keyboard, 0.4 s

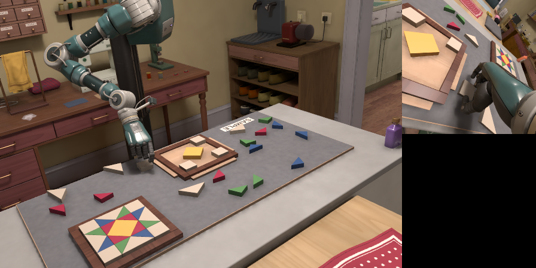R -246 624 1163, 1 100 1, 50 0 -87, 32, tips 16 14 109, 16 80 109, 6 44 74, -10 40 66, -22 39 59. Base. Camera 664, -4 42 90, 100 9 0

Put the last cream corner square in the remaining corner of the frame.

> a4 f8 s4 x1
